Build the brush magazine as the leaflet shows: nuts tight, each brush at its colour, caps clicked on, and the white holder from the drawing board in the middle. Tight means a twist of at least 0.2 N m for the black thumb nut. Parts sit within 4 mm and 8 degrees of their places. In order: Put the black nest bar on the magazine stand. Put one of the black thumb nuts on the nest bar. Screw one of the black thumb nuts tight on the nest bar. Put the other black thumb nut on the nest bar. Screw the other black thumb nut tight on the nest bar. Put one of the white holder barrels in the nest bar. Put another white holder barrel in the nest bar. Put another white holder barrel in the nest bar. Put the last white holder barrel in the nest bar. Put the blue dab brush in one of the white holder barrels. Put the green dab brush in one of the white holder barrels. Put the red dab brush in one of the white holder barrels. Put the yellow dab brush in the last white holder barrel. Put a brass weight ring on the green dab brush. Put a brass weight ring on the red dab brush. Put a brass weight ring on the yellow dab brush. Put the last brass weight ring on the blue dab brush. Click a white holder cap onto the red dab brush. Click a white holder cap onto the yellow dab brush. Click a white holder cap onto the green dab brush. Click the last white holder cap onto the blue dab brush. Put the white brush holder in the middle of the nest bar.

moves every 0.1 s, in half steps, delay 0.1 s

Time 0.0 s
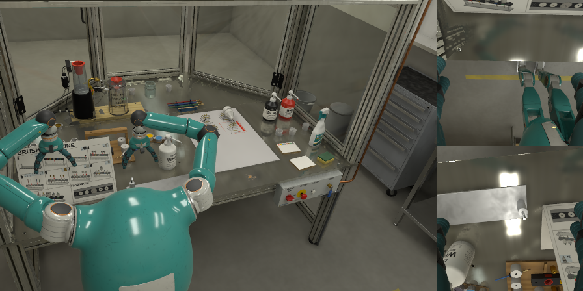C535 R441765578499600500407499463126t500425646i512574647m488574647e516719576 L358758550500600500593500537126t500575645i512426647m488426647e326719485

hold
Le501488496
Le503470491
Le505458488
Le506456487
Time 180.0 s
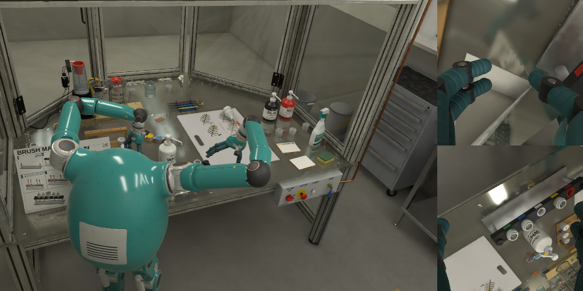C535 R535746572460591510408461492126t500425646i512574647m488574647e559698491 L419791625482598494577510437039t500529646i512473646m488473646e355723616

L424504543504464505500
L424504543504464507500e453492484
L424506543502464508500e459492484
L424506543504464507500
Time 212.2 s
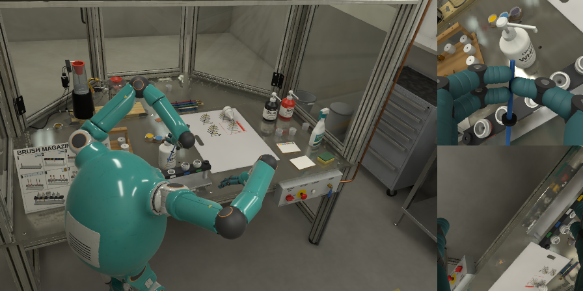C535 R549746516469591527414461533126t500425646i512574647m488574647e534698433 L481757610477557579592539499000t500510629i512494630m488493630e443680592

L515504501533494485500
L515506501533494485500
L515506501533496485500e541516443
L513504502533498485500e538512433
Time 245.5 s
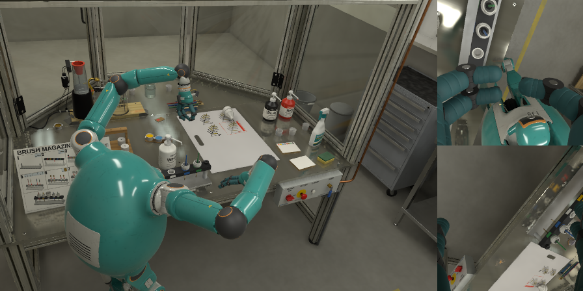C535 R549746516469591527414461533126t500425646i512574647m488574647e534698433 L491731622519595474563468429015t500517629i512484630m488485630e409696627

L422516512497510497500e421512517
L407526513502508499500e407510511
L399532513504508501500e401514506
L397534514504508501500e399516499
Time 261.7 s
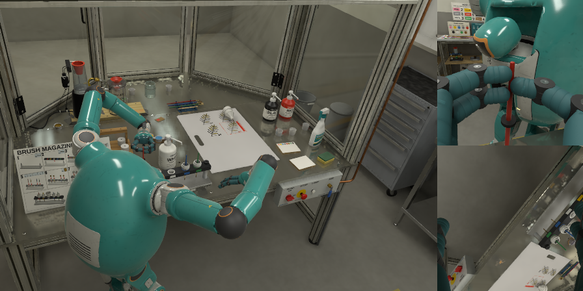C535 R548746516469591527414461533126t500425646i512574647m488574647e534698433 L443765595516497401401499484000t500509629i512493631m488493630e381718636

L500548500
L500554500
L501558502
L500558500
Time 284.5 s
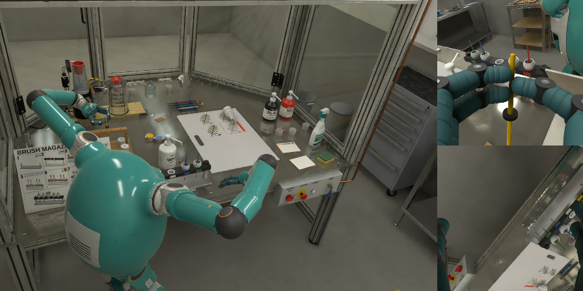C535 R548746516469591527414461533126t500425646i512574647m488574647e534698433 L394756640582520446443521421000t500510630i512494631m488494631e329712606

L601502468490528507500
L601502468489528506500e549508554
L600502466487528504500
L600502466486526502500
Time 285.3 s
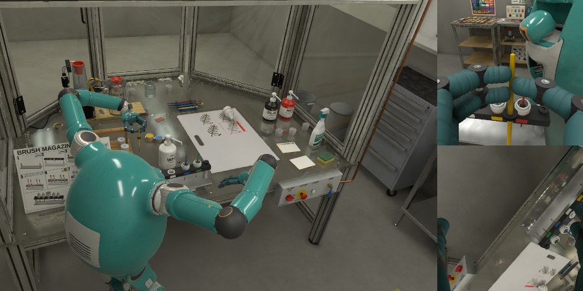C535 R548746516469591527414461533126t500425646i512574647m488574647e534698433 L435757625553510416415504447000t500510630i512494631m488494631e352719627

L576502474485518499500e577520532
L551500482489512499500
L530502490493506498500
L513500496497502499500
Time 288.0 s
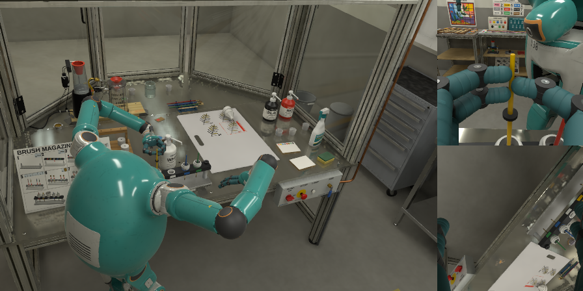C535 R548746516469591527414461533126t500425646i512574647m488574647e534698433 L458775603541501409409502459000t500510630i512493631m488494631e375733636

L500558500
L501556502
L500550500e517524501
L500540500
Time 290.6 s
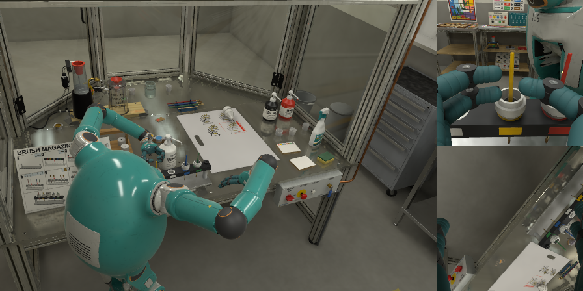C535 R548746516469591527414461533126t500425646i512574647m488574647e534698433 L454788611541501409409502459015t500517630i512485631m488485631e379741637

hold
hold
L500500500
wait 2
Lt500507506i500493506m500493506
Lt500523515i500476515m500475515
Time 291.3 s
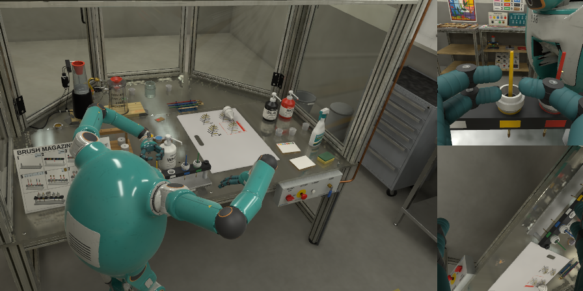C535 R548746516469591527414461533126t500425646i512574647m488574647e534698433 L454788613541501409409502459017t500518631i512483632m488484632e379741637

Lt500542517i500460517m500460517
Lt500547510i500454510m500454510
Lt500537502i500467503m500467502
Lt500521498i500481499m500480498
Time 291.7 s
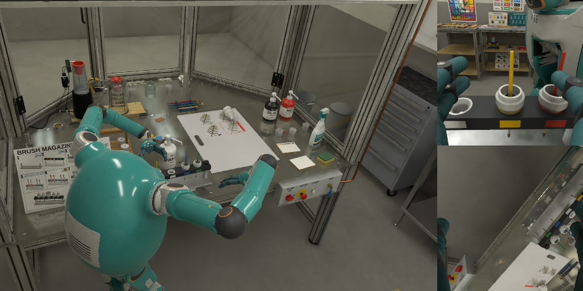C535 R548746516469591527414461533126t500425646i512574647m488574647e534698433 L454788613541501409409502459112t500566647i512437649m488437649e379741637

Lt500509498i500489498m500489498
hold
Lt500496499i500502499m500503499
L492502502504498499500t500488500i500511500m500512500
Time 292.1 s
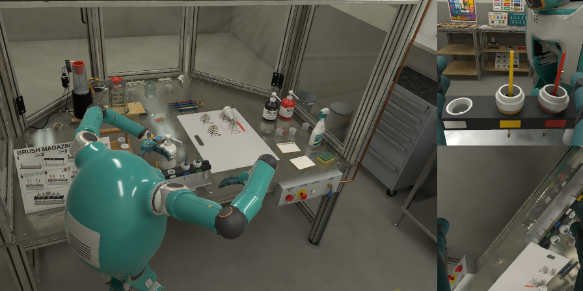C535 R548746516469591527414461533126t500425646i512574647m488574647e534698433 L454788613541501409409502459126t500574646i512427647m488427647e379741637

L482504508510498499500t500488500
L463506516517500501500t500489500i500510500m500511500
L448508523525502500500t500493499i500510499m500511499
L435512527532502500500t500495500i500510500m500511500
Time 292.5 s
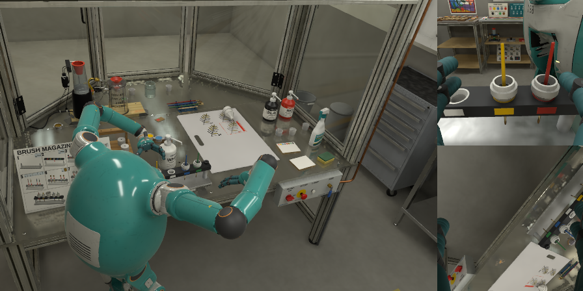C535 R548746516469591527414461533126t500425646i512574647m488574647e534698433 L446790616541512410409507459100t500559646i512441647m488442647e373737636

L426514530536502501500t500495500i500510500m500511500
L422514531538502501500t500494500i500511500m500512500
L424512533538504501500t500493500i500511500m500512500
L424514533539504502500t500492500i500511500m500512500
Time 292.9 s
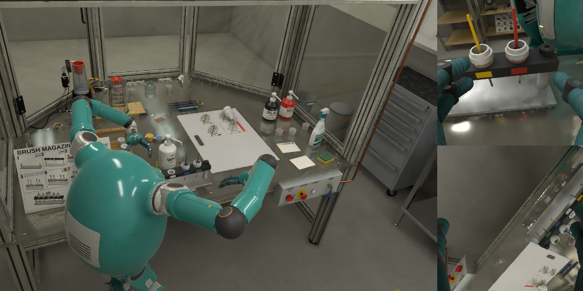C535 R548746516469591527414461533126t500425646i512574647m488574647e534698433 L430793623540537416408518464081t500553646i512454647m488456647e360728632

L424514531539506502500t500491500i500511500m500512500
L424514531537506503500t500491500i500512500m500512500
L424514531537508503500t500491500i500512500m500511500e457466472
L424516531537508503500t500491500i500505500m500505500
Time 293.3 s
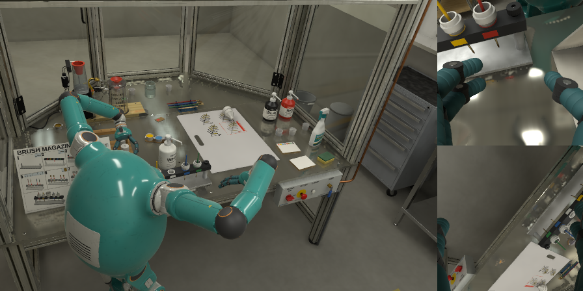C535 R548746516469591527414461533126t500425646i512574647m488574647e534698433 L413797630536560428407525475057t500543646i512467647m488469647e350721626

L426514532537508503500t500489500i500506500m500504500
L424514531537510505500t500488500
L426514530537510505500t500498499i500504499m500504499
L429514529535510506500t500496499i500506499m500505499
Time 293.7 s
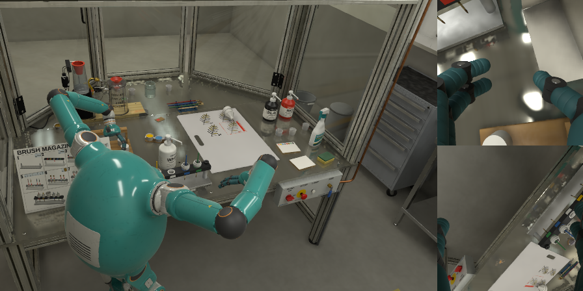C535 R548746516469591527414461533126t500425646i512574647m488574647e534698433 L396801638529578445405528488041t500531646i512473647m488473647e340716618

L435514527534512508500i500501500m500501500
L445512524535514510500t500494500i500503500m500502500
L454508519535514510500t500498500i500498500m500498500
L459506517533514511500t500499500i500501500m500499500
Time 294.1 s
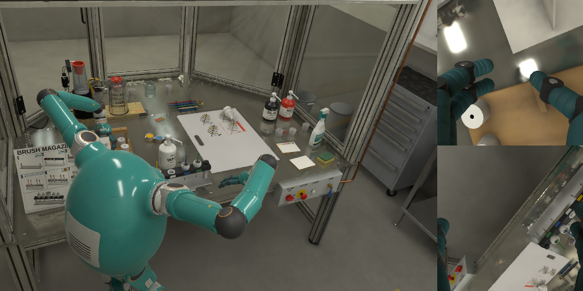C535 R548746516469591527414461533126t500425646i512574647m488574647e534698433 L383803643520592465403523505035t500528645i512475647m488476646e333713611

L463508516533516512500t500500501i500498500m500498500
L465508515531516513500
L465506515530516514500t500499500
L466506513528514514500
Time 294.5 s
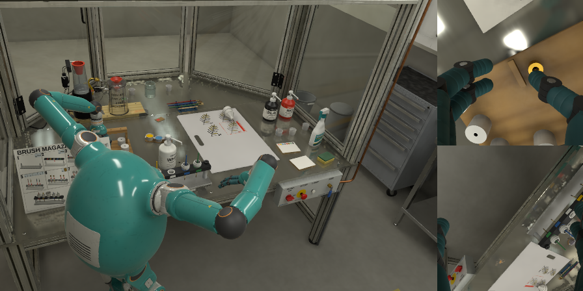C535 R548746516469591527414461533126t500425646i512574647m488574647e534698433 L375805647508599486403510521037t500528646i512474647m488474646e328712605

L470508512525512511500
L480506509517508507500
L489502506510506505500
hold
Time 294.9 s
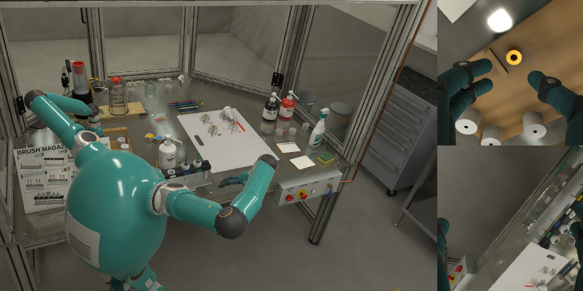C535 R548746516469591527414461533126t500425646i512574647m488574647e534698433 L370806650501600500404501528037t500527645i512473647m488474646e326711601

L498500501501500502500
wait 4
L499500498
hold
hold
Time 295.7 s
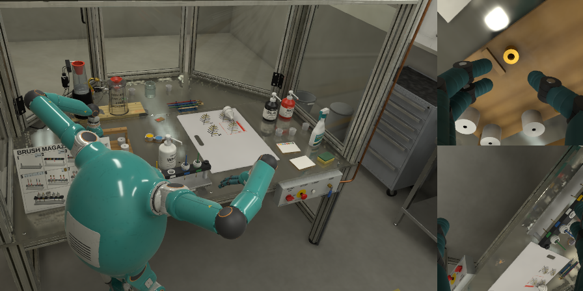C535 R548746516469591527414461533126t500425646i512574647m488574647e534698433 L369806649500600500404500528036t500527645i512473647m488474646e326711601

hold
L500502500500506500500
L500504500500512500500
L500508500500520500500
L500512500500528500500
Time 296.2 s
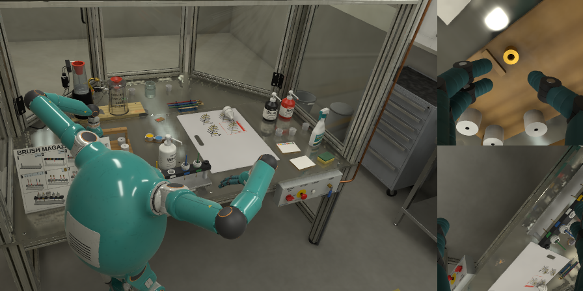C535 R548746516469591527414461533126t500425646i512574647m488574647e534698433 L369807649500600500406500534036t500527645i512473647m488474646e326711602

L497514499500534500500
L498516501500536500500
L500516500500536500500
L500514500500536500500
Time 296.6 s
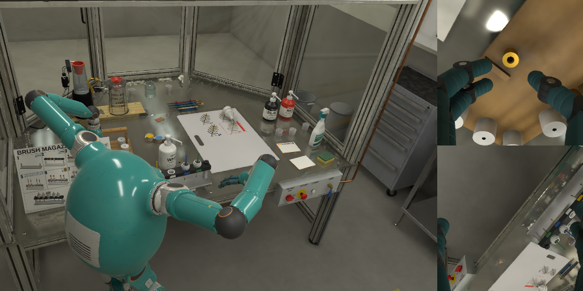C535 R548746516469591527414461533126t500425646i512574647m488574647e534698433 L369810649500600500418500557036t500527645i512473647m488474646e327711603

L498516501502534499500
L498520501502530499500
L499528498500522500500
L499536498500514500500
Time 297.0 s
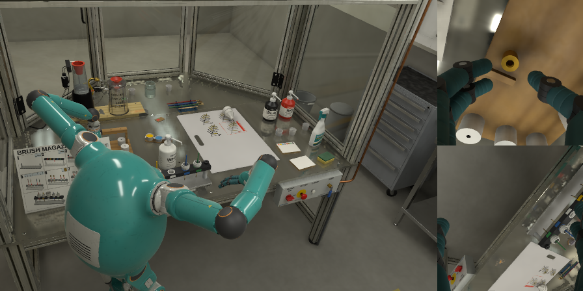C535 R548746516469591527414461533126t500425646i512574647m488574647e534698433 L369814649500600500434500575036t500527645i512473647m488474646e328712605

L500538500
L500536500
L500524500
L500514500t500496500i500504500m500503500
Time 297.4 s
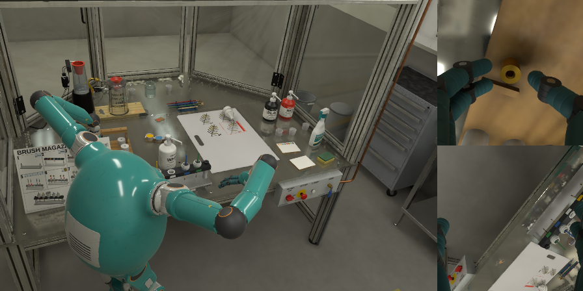C535 R548746516469591527414461533126t500425646i512574647m488574647e534698433 L369822649500600500437500578036t500527645i512473647m488474646e330715608

L500506500t500489500i500511500m500511500
Lt500493498i500506499m500505499
Lt500498500i500502500m500502500
Lt500498500i500502500m500502500
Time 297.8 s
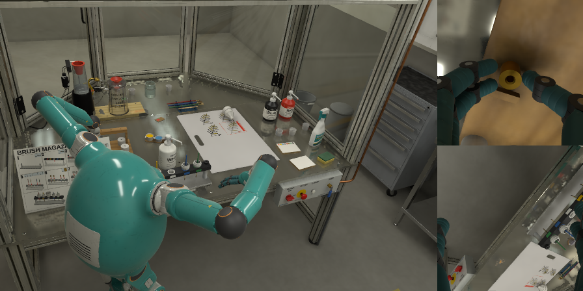C535 R548746516469591527414461533126t500425646i512574647m488574647e534698433 L369823649500600500437500578022t500520645i512480647m488480646e330715609

Lt500488496i500510497m500510497
Lt500476489i500519493m500519493
Lt500471484i500523490m500523490
Lt500479490i500515494m500520492
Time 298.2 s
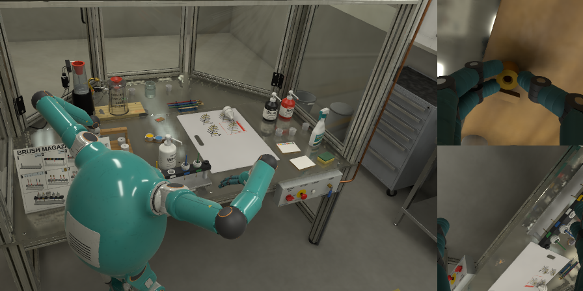C535 R548746516469591527414461533126t500425646i512574647m488574647e534698433 L369823649500600500437500578013t500515643i512486645m488483646e330715609

Lt500485494i500511496m500517494
L500500500t500489496i500509497m500514495
Lm500513495
Li500508498m500512496
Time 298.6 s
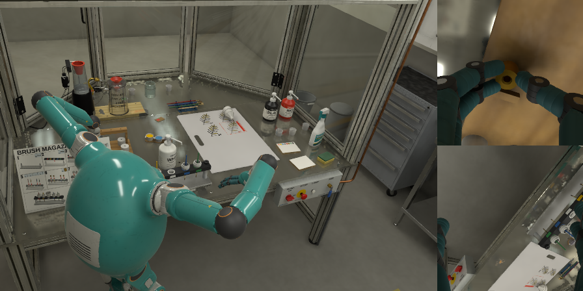C535 R548746516469591527414461533126t500425646i512574647m488574647e534698433 L369823649500600500437500578012t500515644i512487645m488484646e330715609

Lt500489495i500507498m500511496
Lt500490496i500506498m500510497
L500494500
L500484500t500491497i500505498m500509497
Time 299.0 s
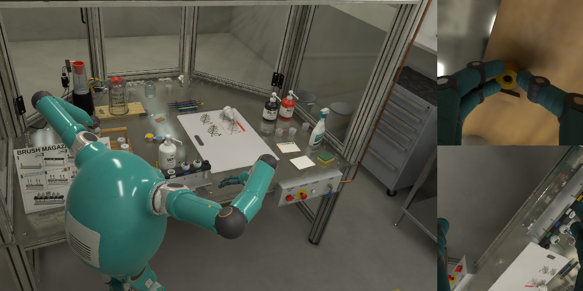C535 R548746516469591527414461533126t500425646i512574647m488574647e534698433 L369823649500600500437500578013t500515644i512487645m488483646e330715608

L502466499t500492497
L506450500i500504498
L528440504500498500500
L552436506498496501500t500490496i500505498m500510496
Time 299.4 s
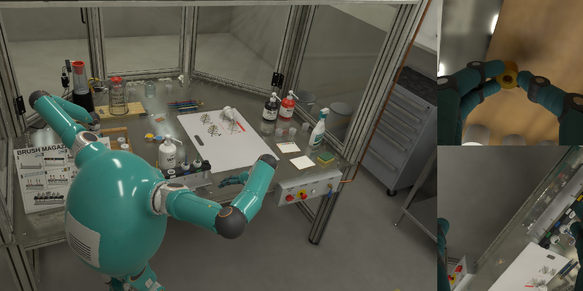C535 R548746516469591527414461533126t500425646i512574647m488574647e534698433 L370815649500600501437500577013t500515644i512486645m488483646e328712605

L569434507498496501500t500489496i500507498m500511496
L578432509498496501500t500488495m500512496
L581432510497496499500e531492530
L583434509497496499500t500489495m500511496
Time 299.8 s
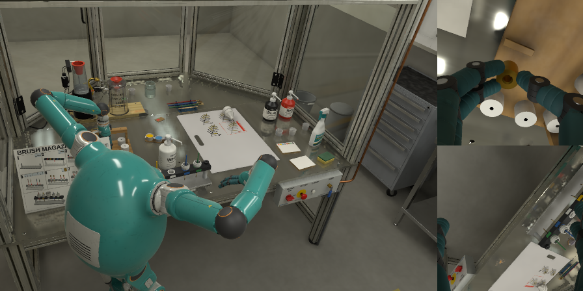C535 R548746516469591527414461533126t500425646i512574647m488574647e534698433 L386800651500600499434501575013t500515644i512486645m488484646e333711610

L583432509500494500500t500490496
L580436508498494501500i500506498m500510496
L581432510497496499500t500491496
L582434507499496498500i500505498
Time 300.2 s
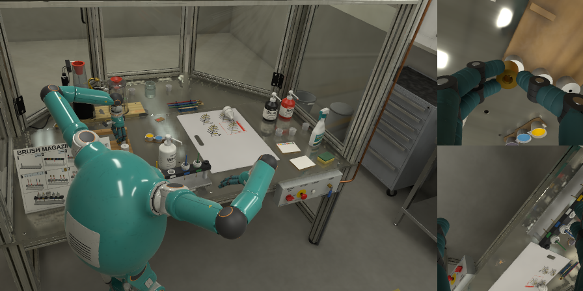C535 R548746516469591527414461533126t500425646i512574647m488574647e534698433 L404785653501600498431502573013t500515644i512486645m488484646e342709618

L582434507500494500500
L583434509498494501500e565478534
L583434509497496499500e568474529
L582438507499496498500
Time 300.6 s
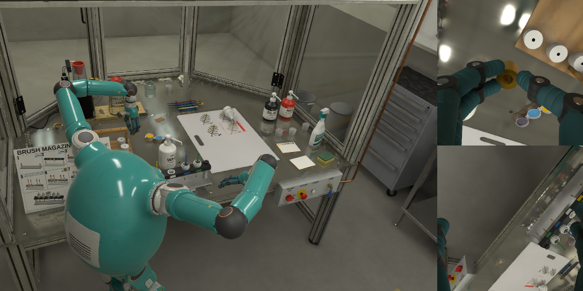C535 R548746516469591527414461533126t500425646i512574647m488574647e534698433 L422771655501600497429503570013t500515644i512486645m488484646e356705625

L586448500500494500500
L587466491500494500500
L593486481500494500500
L596502472502494499500
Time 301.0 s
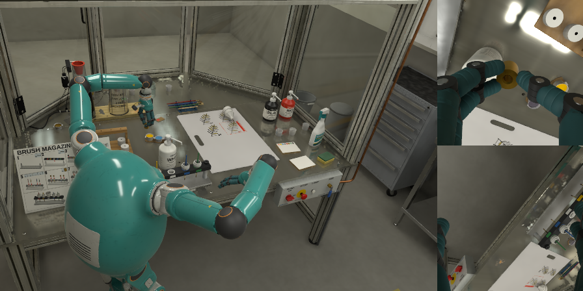C535 R548746516469591527414461533126t500425646i512574647m488574647e534698433 L441761654501600497426503567013t500515644i512486645m488484646e373702630

L598510467502494499500
L598514465502494499500
L597518463501494502500e591496502
L598516465501494502500
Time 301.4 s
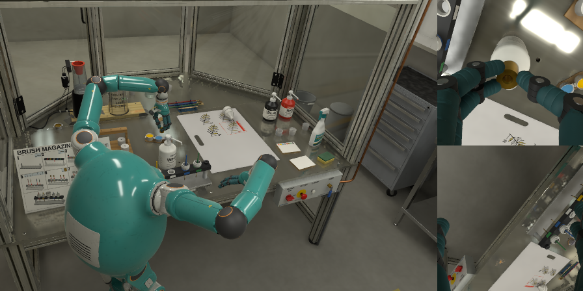C535 R548746516469591527414461533126t500425646i512574647m488574647e534698433 L463764647501600498423502563013t500515644i512486645m488484646e392702632

L598516465502494499500
L597516463502494499500
L597516463502494499500
L598516465502494499500
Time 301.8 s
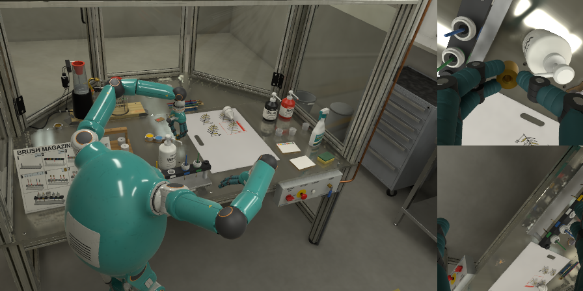C535 R548746516469591527414461533126t500425646i512574647m488574647e534698433 L481767640500600499420501560013t500515644i512486645m488484646e408703630

L588516468502494499500
L573512473502496499500
L551508482
L530506488500498500500
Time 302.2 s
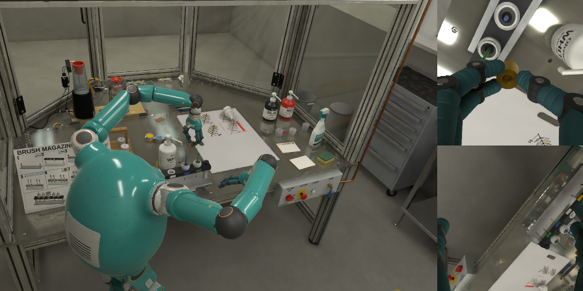C535 R549746516469591527414461533126t500425646i512574647m488574647e534698433 L502770632500600500418500557013t500515644i512486645m488484646e429707623

L513502496
hold
L498500501501500497500
hold
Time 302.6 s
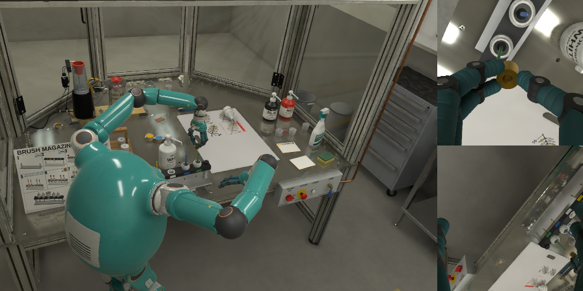C535 R548746516469591527414461533126t500425646i512574647m488574647e534698433 L505771631500600500417500556013t500515644i512486645m488484646e431707622

L500500500500500500500
hold
L500500500
hold
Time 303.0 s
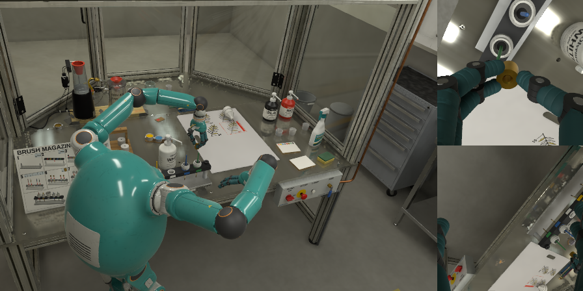C535 R549746516469591527414461533126t500425646i512574647m488574647e534698433 L505771631500600500417500556013t500515644i512486645m488484646e431707622

hold
hold
L501500502
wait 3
L505504494499500498500
L511510488499500496500
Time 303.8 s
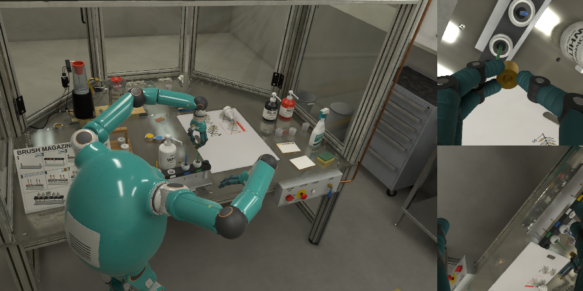C535 R548746516469591527414461533126t500425646i512574647m488574647e534698433 L505771631500600500417500556013t500515644i512486645m488484646e431708623

L512516486497500497500
L508518487497500497500
L506520492
L502518499
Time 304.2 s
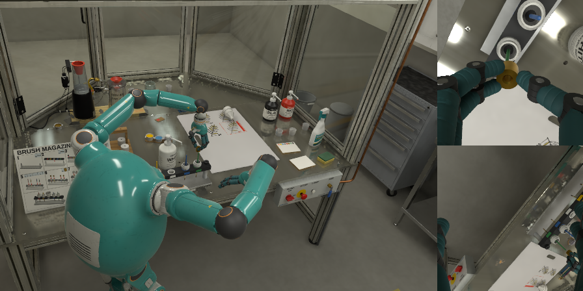C535 R549746516469591527414461533126t500425646i512574647m488574647e534698433 L507775629503600498417503556013t500515644i512486645m488484646e431710623

L500516500
L500512500
L500506500
hold
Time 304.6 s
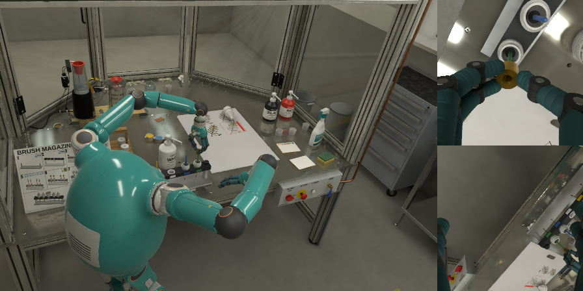C535 R548746516469591527414461533126t500425646i512574647m488574647e534698433 L507778629503600498417503556013t500515644i512486645m488484646e432711623

L500500500
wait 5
L502500499
hold
hold
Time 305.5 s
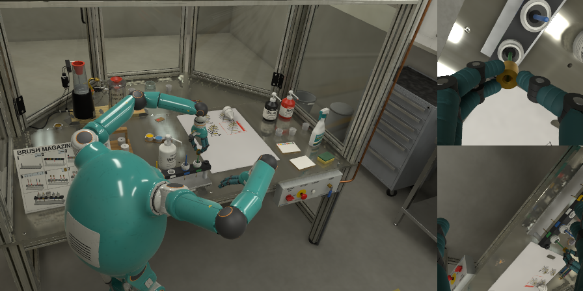C535 R548746516469591527414461533126t500425646i512574647m488574647e534698433 L507778629503600498417503556013t500515644i512486645m488484646e432711623

hold
L499514498
L499532498
L498548501
L498554501
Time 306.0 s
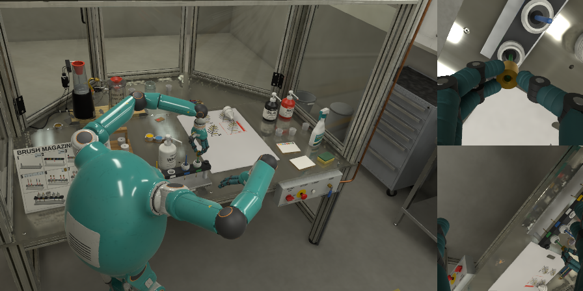C535 R548746516469591527414461533126t500425646i512574647m488574647e534698433 L507782628503600498417503556013t500515644i512486645m488484646e432713623

L500548500
L500536500
L500524500
L500516500
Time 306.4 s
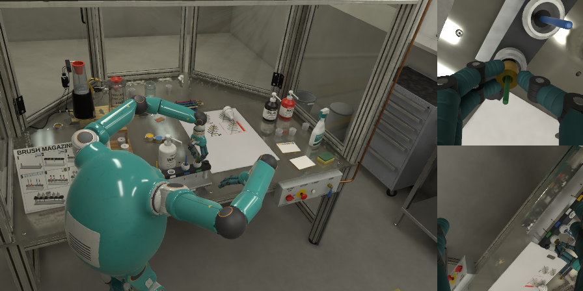C535 R548746516469591527414461533126t500425646i512574647m488574647e534698433 L507792628503600498417503556013t500515644i512486645m488484646e433718624

hold
L500502500
hold
hold
L500498500t500495498i500503499m500505498
